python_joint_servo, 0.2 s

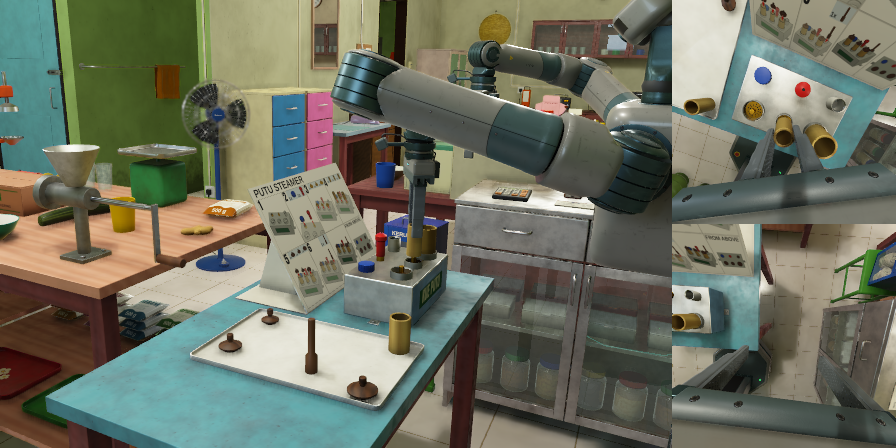R joints 124 60 -104 113 -68 98 -128, 505 -353 320, 0 0 -100, 0 -100 0, 128. L joints 109 23 -105 115 -77 76 -57, 504 49 185, 0 0 -100, 57 -82 0, 33. Torso joints 637. Base. Camera -25 1260 550, 50 -82 -26, -85 -53 2
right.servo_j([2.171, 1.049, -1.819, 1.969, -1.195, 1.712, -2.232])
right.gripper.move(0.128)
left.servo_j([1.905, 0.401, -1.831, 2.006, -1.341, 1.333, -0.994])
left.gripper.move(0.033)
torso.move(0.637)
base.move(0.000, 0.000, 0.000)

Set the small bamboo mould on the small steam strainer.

left.servo_j([1.886, 0.400, -1.843, 2.011, -1.367, 1.319, -0.986])
left.gripper.move(0.028)
